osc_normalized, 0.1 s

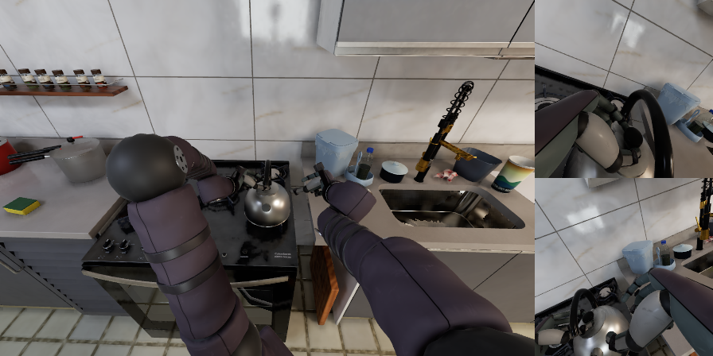R 477 386 238, -12 80 -59, 99 15 0, 35, tips 15 6 140, 15 78 141, 7 35 80, -9 32 70, -22 32 63. L 471 546 154, 76 -40 -51, -47 -88 0, 17, tips 18 -15 140, 17 -56 139, 7 -37 66, -9 -36 57, -23 -36 52. Camera 29 65 679, 55 58 -61, 73 -69 0

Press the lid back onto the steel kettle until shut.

[0.000, 0.000, 0.000, 0.000, 0.000, 0.000, 0.38, 0.000, 0.000, 0.000, 0.000, 0.000, 0.000, 0.000, 0.000, 0.000, 0.000, 0.000, 0.000, 0.000, 0.000, 0.000, 0.000, 0.000, 0.000, 0.000, 0.000, 0.000, 0.96, 0.000, 0.000, 0.000, 0.000, 0.000, 0.000, 0.000, 0.000, 0.000, 0.000, 0.000, 0.000, 0.000, 0.000, 0.000]
